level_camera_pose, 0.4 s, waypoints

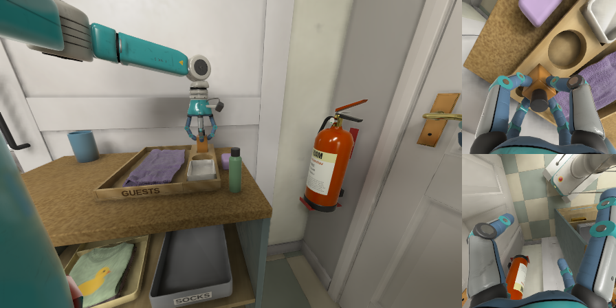R 296 39 119, 1 100 -1, -73 1 68, 98, tips 0 -56 123, 96 0 108, 0 56 123, -96 0 108. L -103 132 534, 0 100 0, 15 0 -99, 32, tips 0 23 122, 23 0 121, 0 -22 121, -22 0 121. Base. Head 43 20. Camera 209, 0 34 94, 100 0 0
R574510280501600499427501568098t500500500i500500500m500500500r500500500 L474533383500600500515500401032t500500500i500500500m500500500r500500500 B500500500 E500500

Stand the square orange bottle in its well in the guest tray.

R574510280501600499427501568099 L474533383500600500515500401041t500506500i506500500m500494500r494500500
